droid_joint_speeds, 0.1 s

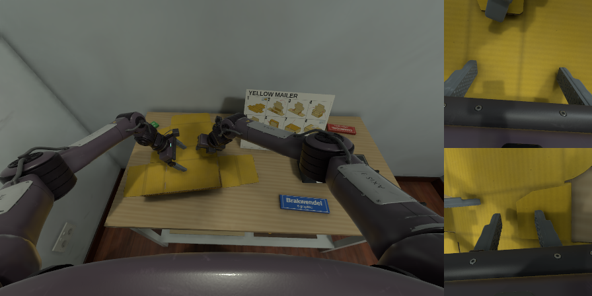R joints 64 3 -94 47 -37 -5 123, 612 87 34, 29 44 -85, 11 -90 -42, 45. L joints 56 33 -76 51 -58 11 18, 571 175 18, 7 -51 -86, -99 -13 0, 110. Torso joints 798. Base. Head 0 54. Camera 126 1 719, 58 0 -81, 0 -100 0

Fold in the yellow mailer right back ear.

[0.00, 0.00, 0.00, 0.00, 0.00, 0.00, 0.00, 0.59, 0.00, 0.00, 0.00, 0.00, 0.00, 0.00, 0.00, 0.00, 0.000, 0.000, 0.000, 0.00, 0.00, 0.00]
